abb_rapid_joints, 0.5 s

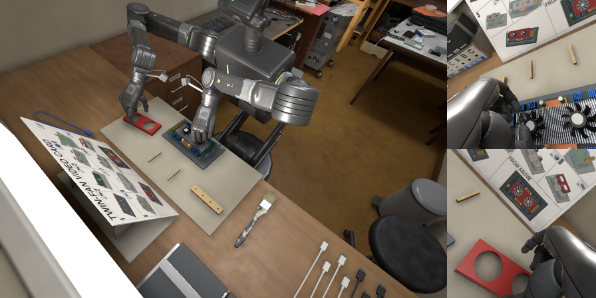R joints 125 63 -104 124 71 -65 55, 502 -215 861, 1 0 -100, 97 22 1, 47, tips 15 4 125, 15 89 125, 6 44 74, -10 40 66, -21 39 60. L joints 137 18 -106 127 84 -90 128, 418 46 878, 0 0 -100, -92 -38 0, 11, tips 18 -29 108, 17 -66 108, 7 -43 74, -10 -40 66, -21 -39 60. Torso joints 140. Base. Camera 786 416 1531, -48 -33 -81, -66 75 9
T_ROB_R: MoveAbsJ [124.8,62.7,-104.3,124.4,70.9,-64.5,54.6], vmax, fine, tool0;
T_ROB_R: g_MoveTo 47.1;
T_ROB_R: Set_thumb [15.2,4.5,124.6];
T_ROB_R: Set_index [14.9,89.4,125.5];
T_ROB_R: Set_middle [6.5,43.8,74.3];
T_ROB_R: Set_ring [-9.9,40.0,66.3];
T_ROB_R: Set_little [-21.4,38.9,60.1];
T_ROB_L: MoveAbsJ [137.2,17.8,-105.7,126.6,84.0,-90.4,128.0], vmax, fine, tool0;
T_ROB_L: g_MoveTo 10.7;
T_ROB_L: Set_thumb [17.6,-28.7,107.6];
T_ROB_L: Set_index [17.5,-65.6,108.0];
T_ROB_L: Set_middle [6.7,-43.2,73.8];
T_ROB_L: Set_ring [-9.9,-40.2,65.8];
T_ROB_L: Set_little [-21.4,-39.4,59.8];
Set_torso [139.6];
Set_base [0.0,0.0,0.0];

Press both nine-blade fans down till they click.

T_ROB_R: Set_thumb [15.1,4.2,124.6];
T_ROB_R: Set_index [14.9,89.1,125.5];
T_ROB_R: Set_middle [6.5,43.8,74.4];
T_ROB_R: Set_ring [-9.9,40.0,66.4];
T_ROB_R: Set_little [-21.2,38.9,60.2];
T_ROB_L: MoveAbsJ [138.6,18.6,-104.0,125.8,86.2,-91.3,125.9], vmax, fine, tool0;
T_ROB_L: g_MoveTo 11.1;
T_ROB_L: Set_thumb [17.6,-28.5,106.7];
T_ROB_L: Set_index [18.0,-65.5,108.1];
T_ROB_L: Set_middle [6.6,-43.2,73.9];
T_ROB_L: Set_ring [-10.0,-39.7,65.8];
T_ROB_L: Set_little [-21.2,-39.4,59.9];
Set_base [0.0,-0.1,0.0];
